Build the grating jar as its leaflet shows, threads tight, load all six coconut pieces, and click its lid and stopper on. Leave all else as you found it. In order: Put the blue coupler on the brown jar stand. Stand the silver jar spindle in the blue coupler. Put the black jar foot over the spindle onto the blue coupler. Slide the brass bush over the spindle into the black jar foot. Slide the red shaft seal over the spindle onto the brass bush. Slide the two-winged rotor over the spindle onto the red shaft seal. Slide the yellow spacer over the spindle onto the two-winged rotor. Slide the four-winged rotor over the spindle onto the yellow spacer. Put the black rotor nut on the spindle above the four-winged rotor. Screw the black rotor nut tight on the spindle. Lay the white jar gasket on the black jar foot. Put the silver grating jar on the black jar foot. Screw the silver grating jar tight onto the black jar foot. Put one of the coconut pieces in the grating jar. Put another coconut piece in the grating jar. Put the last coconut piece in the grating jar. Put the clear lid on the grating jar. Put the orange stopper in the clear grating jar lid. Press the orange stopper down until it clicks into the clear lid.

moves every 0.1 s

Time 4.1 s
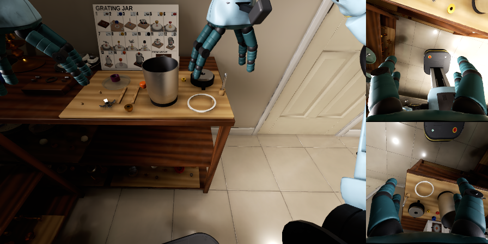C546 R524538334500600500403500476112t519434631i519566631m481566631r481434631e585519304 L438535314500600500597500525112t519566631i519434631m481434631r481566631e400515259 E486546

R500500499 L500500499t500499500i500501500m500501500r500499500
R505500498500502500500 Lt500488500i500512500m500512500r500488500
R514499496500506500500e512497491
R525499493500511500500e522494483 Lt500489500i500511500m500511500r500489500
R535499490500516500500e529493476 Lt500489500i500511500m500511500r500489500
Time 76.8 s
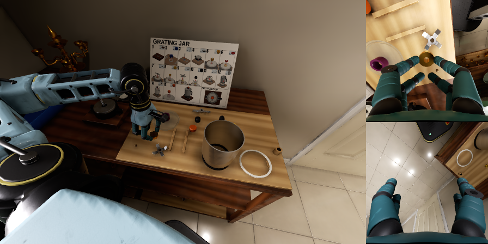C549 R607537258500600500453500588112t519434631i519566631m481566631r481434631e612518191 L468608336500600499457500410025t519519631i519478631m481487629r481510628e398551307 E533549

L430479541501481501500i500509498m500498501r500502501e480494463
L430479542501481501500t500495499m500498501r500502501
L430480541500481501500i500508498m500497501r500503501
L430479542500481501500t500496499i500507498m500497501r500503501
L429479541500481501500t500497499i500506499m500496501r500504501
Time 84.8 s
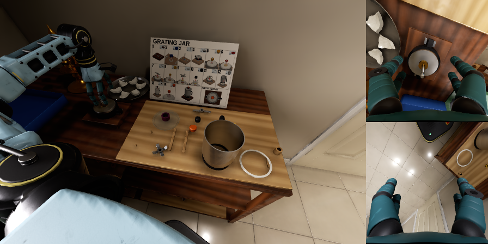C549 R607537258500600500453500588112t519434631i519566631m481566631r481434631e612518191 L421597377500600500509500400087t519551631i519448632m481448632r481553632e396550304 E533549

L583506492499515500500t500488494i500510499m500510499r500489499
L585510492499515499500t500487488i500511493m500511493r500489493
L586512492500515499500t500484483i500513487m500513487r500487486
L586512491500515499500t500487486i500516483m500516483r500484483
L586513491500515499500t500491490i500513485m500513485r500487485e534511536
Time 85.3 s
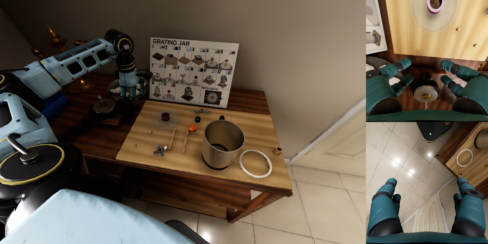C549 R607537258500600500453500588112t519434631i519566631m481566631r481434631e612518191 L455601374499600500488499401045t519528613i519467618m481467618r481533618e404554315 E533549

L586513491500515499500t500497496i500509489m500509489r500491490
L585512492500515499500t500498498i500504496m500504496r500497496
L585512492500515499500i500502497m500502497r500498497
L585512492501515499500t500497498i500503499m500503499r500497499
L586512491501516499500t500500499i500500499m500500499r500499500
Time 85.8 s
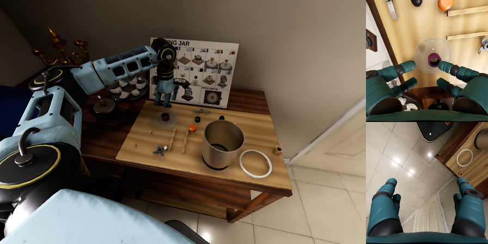C549 R607537258500600500453500588112t519434631i519566631m481566631r481434631e612518190 L489607371499600499468499405034t519525610i519474611m481474611r481526611e423558329 E533549

L586512491501516499500t500501500i500500499m500500499r500500499
L586512492500515499500r500501500
L585514492500515499500
L583518492501515499500
L578523492501514499500
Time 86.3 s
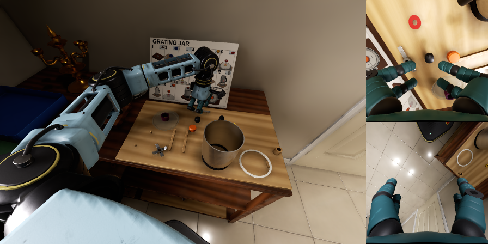C549 R607537258500600500453500588112t519434631i519566631m481566631r481434631e611518190 L524613368499600499449498414035t519526610i519474610m481474610r481526610e452562337 E533549

L562527493501511499500
L543530495501508499500
L523524497
L509516499
hold
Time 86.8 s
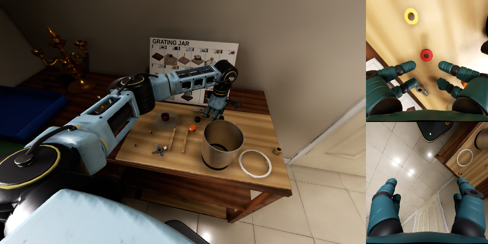C549 R607537258500600500452500588112t519434631i519566631m481566631r481434631e611518190 L538622367499600499441499419035t519526610i519474610m481474610r481526611e469566335 E533549

hold
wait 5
L498500500
hold
hold
hold
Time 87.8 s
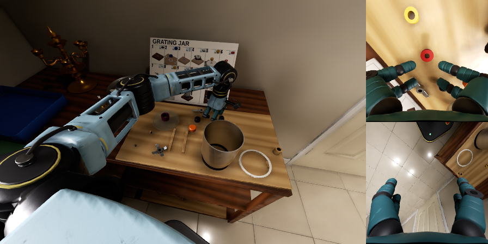C549 R607537258500600500453500588112t519434631i519566631m481566631r481434631e611518190 L538623367500600500441499419035t519526610i519474610m481474610r481526611e468566335 E533549

L499508500
L500516500
L500522499
L500521499
L499515499
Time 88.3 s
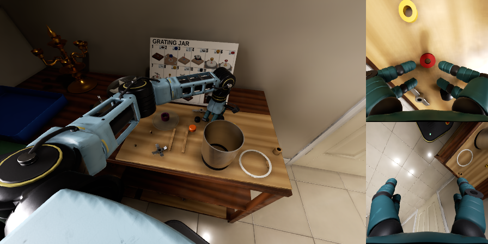C549 R607537258500600500453500588112t519434631i519566631m481566631r481434631e611518190 L538630367499600499441499419035t519526610i519474610m481474610r481526611e469568334 E533549

hold
hold
hold
hold
L499500500t500495499i500505499m500505499r500495499
L499499500t500489499i500511499m500511499r500489499
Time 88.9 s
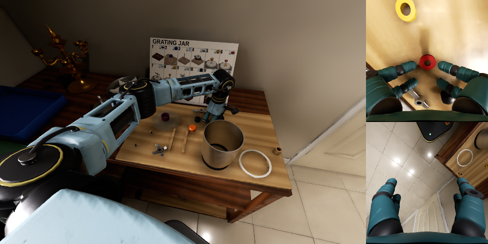C549 R607537258500600500453500588112t519434631i519566631m481566631r481434631e611518190 L538631367500600500441499419031t519524610i519476609m481476609r481524610e469569334 E533549

hold
Lt500495500i500505500m500505500r500494500
Lt500500499i500500499r500499499
Lt500496498i500505497m500504498r500495497
Li500506497m500505497
Lt500496498i500506497m500506497r500494497
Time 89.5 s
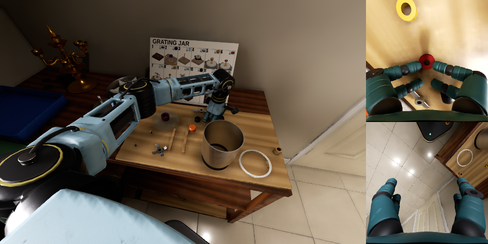C549 R607537258500600500453500588112t519434631i519566631m481566631r481434631e611518190 L538630367500600500441499419017t519516609i519483608m481486608r481514607e469569334 E533549

Lt500495498i500507497
Lt500494497i500508496m500503498r500497498
Li500509495m500503498r500497498
Lt500493496i500510494m500503498
Lt500495498i500507497m500500501r500501501
Lt500497499i500505498m500496503r500504503
hold
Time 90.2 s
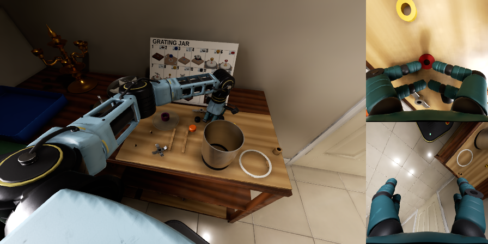C549 R607537258500600500453500588112t519434631i519566631m481566631r481434631e611518190 L538630367500600500441500419017t519516609i519483609m481491605r481509605e469569334 E533549

hold
hold
Lt500496498m500500499r500499500
Li500506497m500501499r500499499
Li500507497m500502499r500498499
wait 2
L498490499i500506497
L495478499501499500500
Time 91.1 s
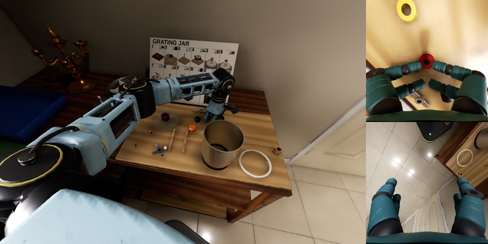C549 R607537258500600500453500588112t519434631i519566631m481566631r481434631e611518190 L538629367500600500441499419016t519516609i519483610m481489607r481511607e469569334 E533549

L480462501501497500500m500499500r500501500
L462453502500494500500t500497498i500505497m500498501r500502501
L442455504500491500500
L428463505499488500500
L420473506499486500500i500506497
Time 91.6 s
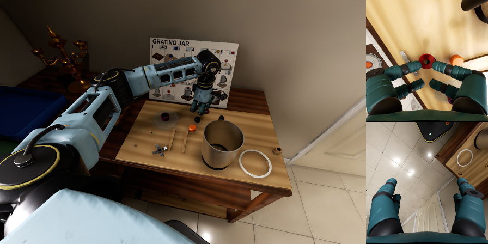C549 R607537258500600500452500588112t519434631i519566631m481566631r481434631e611518190 L520613369501600501450501413016t519516609i519483610m481488607r481512607e452563337 E533549

L416480505499486501500t500496498m500501500r500499500
L415484505499486501500i500506496m500501499r500499499
L414485505499486501500
L413485505499486501500
L413485505499485501500
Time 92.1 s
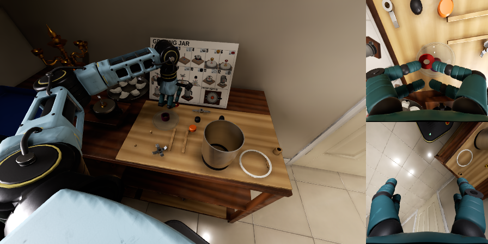C549 R607537258500600500453500588112t519434631i519566631m481566631r481434631e612518190 L486607371501600501468501405016t519516609i519483610m481489607r481511607e424559330 E533549

L413486505499485501500
L414486505499485501500
L414486505499486501500
L414486505500486501500
L414485505500486501500
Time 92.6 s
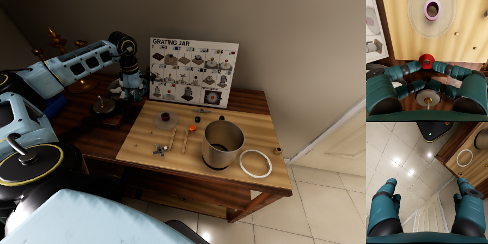C549 R607537258500600500453500588112t519434631i519566631m481566631r481434631e612518190 L452601374501600500487500401016t519516609i519483610m481489606r481511607e405554316 E533549

L414485505500486501500
L415486505500485501500
L415487505500485501500
L415490505500486501500e487497482
L418494504500486501500
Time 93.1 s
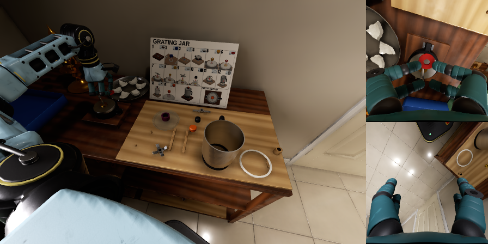C549 R607537258500600500453500588112t519434631i519566631m481566631r481434631e612518191 L418597377501600500507500400016t519516609i519483610m481489606r481511607e396550304 E533549

L432502503500489501500
L449510502500491501500
L470511501
L485509500
hold
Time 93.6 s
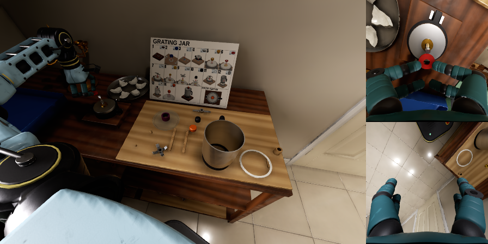C549 R607537258500600500453500588112t519434631i519566631m481566631r481434631e612518191 L401600378500600499517499401016t519516609i519483610m481489606r481511607e395550302 E533549

Lt500497499i500505497m500499501r500501501
Lt500498499m500498501r500502501
hold
hold
hold
hold
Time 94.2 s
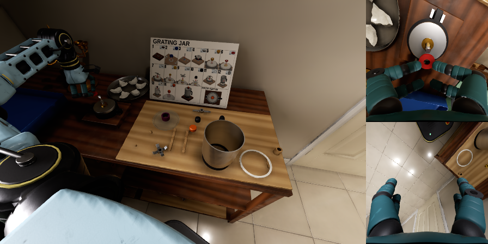C549 R607537258500600500453500588112t519434631i519566631m481566631r481434631e612518191 L401600378500600500517500401016t519516610i519483609m481487607r481513607e395550302 E533549

L502499498
hold
hold
hold
hold
L507500499
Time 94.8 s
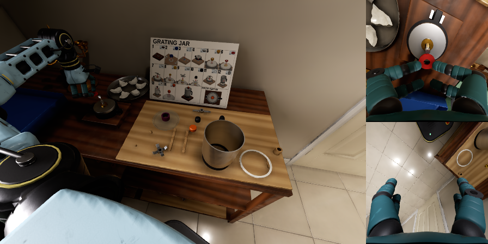C549 R607537258500600500453500588112t519434631i519566631m481566631r481434631e612518191 L401600378500600500517500401016t519516610i519483609m481487607r481513607e395550302 E533549

L513500499
L514502499
L509504499
L505507499
L502510499
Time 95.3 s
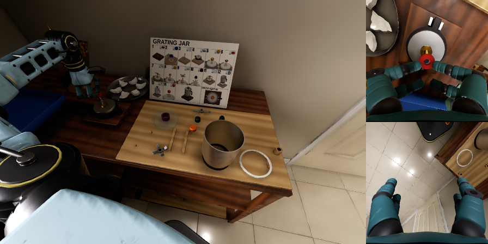C549 R607537258500600500453500588112t519434631i519566631m481566631r481434631e612518191 L405602378500600500517500401016t519516610i519483609m481487607r481513607e395550302 E533549

L501518499
L500527499
L500530499
L500527499
L500518499t500497498m500501500r500499500
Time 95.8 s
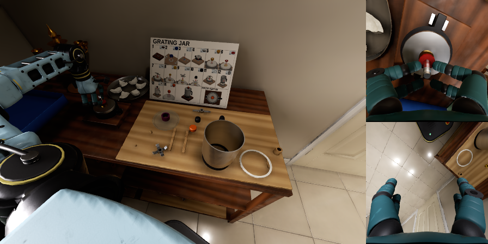C549 R607537258500600500453500588112t519434631i519566631m481566631r481434631e612518191 L405611378500600499517500401016t519516610i519483609m481487607r481513607e395550303 E533549

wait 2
Lm500499500
Lr500501500
hold
Lt500499499i500502499m500501500
Lt500500501i500501500m500501500r500499500
Lt500502500i500498500m500499500r500501500
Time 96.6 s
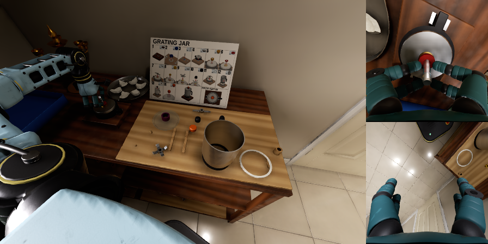C549 R607537258500600500453500588112t519434631i519566631m481566631r481434631e612518191 L405614378500600500517500401017t519516610i519483609m481487607r481513607e395550303 E533549

Lt500505500i500495500m500496500r500504500
Lt500509499i500491500m500490501r500510501
Lt500507499i500493499m500490501r500510501
Lm500492501
Lt500501500i500499500m500496501r500504501
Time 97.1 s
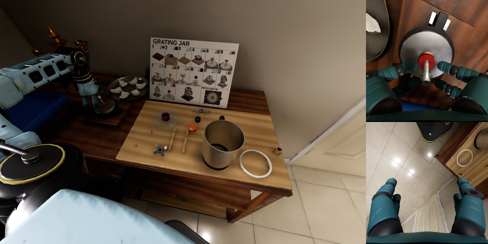C549 R607537258500600500453500588112t519434631i519566631m481566631r481434631e612518191 L405614378500600500517500401033t519525609i519476609m481478608r481522608e395550303 E533549

hold
hold
L500486499
L502472499
L512457499
L525452500500502502500
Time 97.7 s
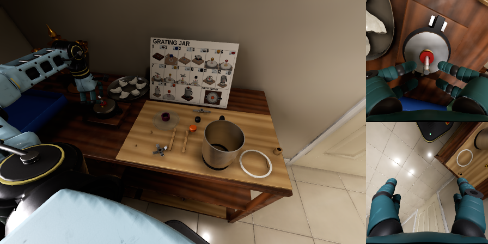C549 R607537258500600500453500588112t519434631i519566631m481566631r481434631e612518191 L406607378500600500517500401033t519525609i519476609m481476609r481524609e395550302 E533549

L546463501500503503500
L563480502500505505500
L576496502500506505500
L580507502500506505500
L581512502500506505500
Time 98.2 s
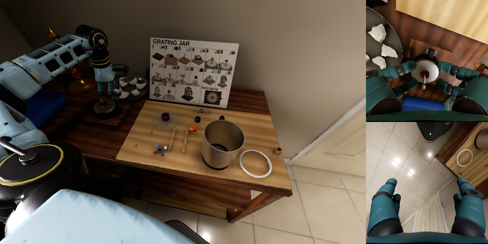C549 R607537258500600500453500588112t519434631i519566631m481566631r481434631e612518191 L430599379494600500511501401033t519525609i519476609m481476609r481524609e400552310 E533549

L581514502501506505500
L582514502501506505500e540513539
L582514502500506505500e547511539
L582514503500506505500
L581514502500506506500
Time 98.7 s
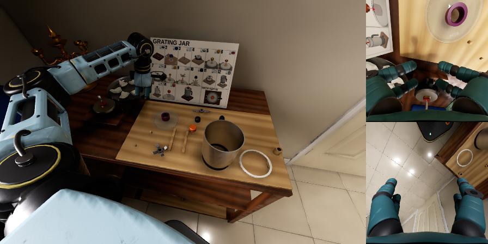C549 R607537258500600500453500588112t519434631i519566631m481566631r481434631e612518190 L463605381486599501503501400033t519525609i519476609m481476609r481524609e417557326 E533549

L581514502501506506500
L582514502501506505500
L582514502501506505500
L581515502500506505500
L580516502500506505500
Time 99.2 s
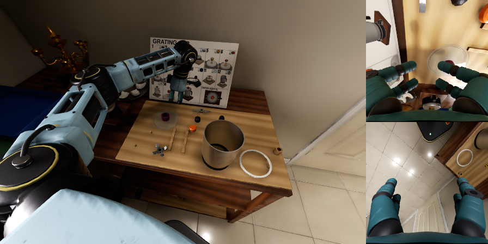C549 R607537258500600500453500588112t519434631i519566631m481566631r481434631e611518190 L495611382478597502494500400033t519525609i519476609m481476609r481524609e446561336 E533549

L577517502500506505500
L561520501501505504500
L542522500
L522519499
L509513500
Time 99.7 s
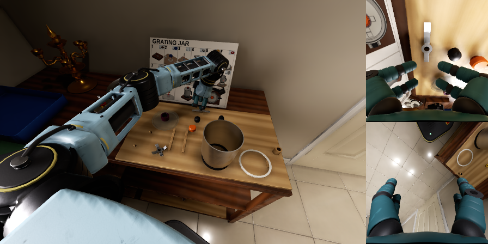C549 R607537258500600500453500588112t519434631i519566631m481566631r481434631e611518190 L518619383472596502489499401033t519525609i519476609m481476609r481524609e473562334 E533549

L502507500
hold
hold
L499500500500501500500
hold
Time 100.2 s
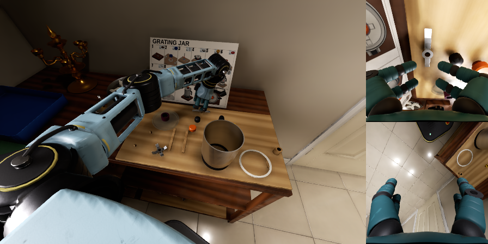C549 R607537258500600500453500588112t519434631i519566631m481566631r481434631e611518190 L519621383473596503488500401033t519525609i519476609m481476609r481524609e474563334 E533549

hold
hold
L499508499
L499517499
L499522499
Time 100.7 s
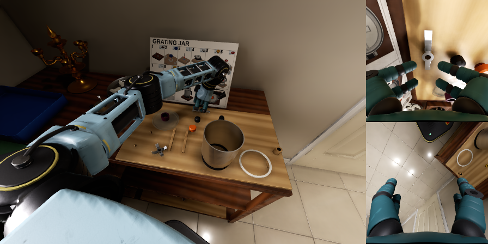C549 R607537258500600500453500588112t519434631i519566631m481566631r481434631e611518190 L519624383472596503488500401033t519525609i519476609m481476609r481524609e475564333 E533549

L499521499
L499515499
hold
hold
hold
hold
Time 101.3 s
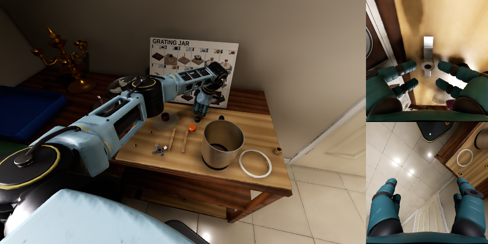C549 R607537258500600500453500588112t519434631i519566631m481566631r481434631e611518190 L519629383472596503488500401033t519525609i519476609m481476609r481524609e476566333 E533549

hold
Lt500494500i500505500m500505500r500495500
Lt500490500
Lt500495500i500505500m500505500r500495500
Lt500495500i500505500m500505500r500495500
Li500505500m500505500r500495500
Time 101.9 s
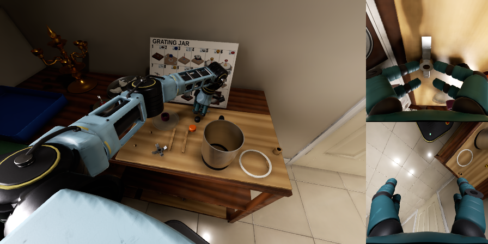C549 R607537258500600500453500588112t519434631i519566631m481566631r481434631e611518190 L519629383473596503488500401020t519517609i519481609m481482609r481518609e476566333 E533549

Lt500498498i500503498m500503498r500497498
Lt500494495i500509494m500508494r500492494
Lt500492494i500512491m500510492r500490492
Lt500496497i500507495m500504497r500496497
Lt500498500i500504499m500497503r500502503
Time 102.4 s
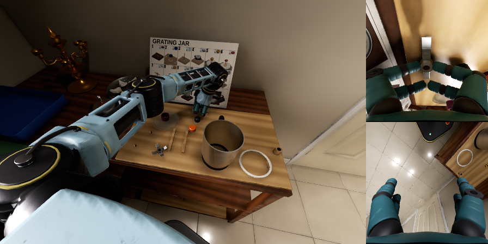C549 R607537258500600500453500588112t519434631i519566631m481566631r481434631e611518190 L519629383472596503488500401017t519515608i519483608m481491603r481509603e476566333 E533549

L498499499i500503499r500505504
L497499499
hold
hold
hold
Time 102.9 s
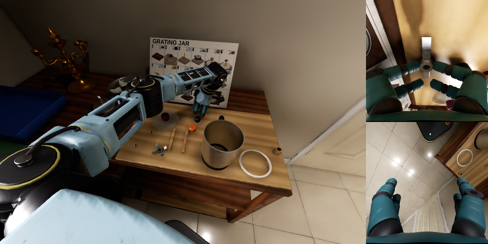C549 R607537258500600500453500588112t519434631i519566631m481566631r481434631e611518190 L519629383472596503488500401018t519516609i519482609m481486607r481513607e475566333 E533549

L497488500501499499500
L493478500501496499500
L481474499503485497500
L469477498505474495500
L459480498507466493500i500504498
